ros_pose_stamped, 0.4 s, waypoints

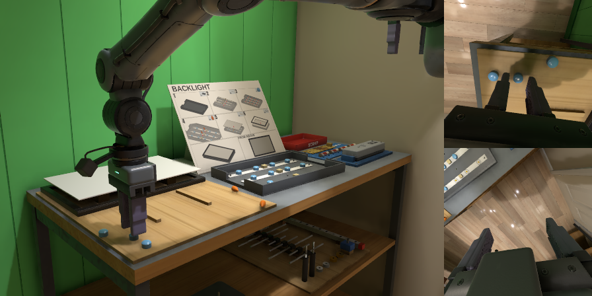R 318 -55 369, 0 0 -100, 0 -100 0, 94. L 180 683 38, 0 0 -100, 94 34 0, 30. Base. Camera -516 736 342, 93 -31 -22, -31 -95 0
right_pose: {position: {x: 0.3183, y: -0.0545, z: 0.3693}, orientation: {x: 1.000, y: 0.000, z: 0.000, w: 0.000}}
right_gripper: {position: 0.0940}
left_pose: {position: {x: 0.1804, y: 0.6831, z: 0.0379}, orientation: {x: 0.572, y: 0.820, z: -0.001, w: 0.002}}
left_gripper: {position: 0.0303}
base: {forward: 0.0000, left: 0.0000, turn_left: 0.000}

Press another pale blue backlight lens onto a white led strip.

right_pose: {position: {x: 0.3182, y: -0.0547, z: 0.3694}, orientation: {x: 1.000, y: 0.000, z: 0.000, w: 0.000}}
left_pose: {position: {x: 0.1807, y: 0.6831, z: 0.0212}, orientation: {x: 0.572, y: 0.820, z: -0.001, w: 0.003}}
base: {forward: 0.0000, left: -0.0001, turn_left: 0.000}
